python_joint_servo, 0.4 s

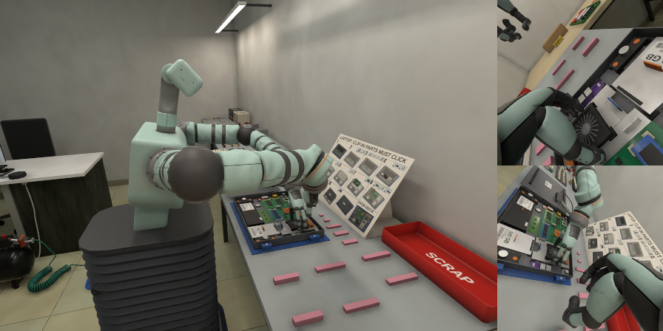R joints 84 108 -74 117 141 -56 -23, 449 -329 162, 0 1 -100, 57 82 1, 14, tips 14 21 90, 14 58 92, 5 37 63. L joints 99 19 -88 76 113 -44 -8, 482 -167 33, 2 -2 -100, -1 100 -2, 61, tips 12 -1 104, 18 -75 106, 3 -75 105. Torso joints 178. Base. Camera 127 -943 534, 22 92 -32, 97 -25 -3
right.servo_j([1.457, 1.888, -1.300, 2.041, 2.458, -0.969, -0.400])
right.gripper.move(0.014)
right.move_thumb(0.014, 0.021, 0.090)
right.move_index(0.014, 0.058, 0.092)
right.move_middle(0.005, 0.037, 0.063)
left.servo_j([1.733, 0.327, -1.533, 1.318, 1.977, -0.760, -0.140])
left.gripper.move(0.061)
left.move_thumb(0.012, -0.001, 0.104)
left.move_index(0.018, -0.075, 0.106)
left.move_middle(0.003, -0.075, 0.105)
torso.move(0.178)
base.move(0.000, 0.000, 0.000)

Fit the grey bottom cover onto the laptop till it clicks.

right.move_index(0.014, 0.057, 0.091)
left.servo_j([1.765, 0.342, -1.528, 1.334, 2.005, -0.775, -0.127])
left.gripper.move(0.063)
left.move_index(0.018, -0.077, 0.106)
left.move_middle(0.003, -0.076, 0.105)
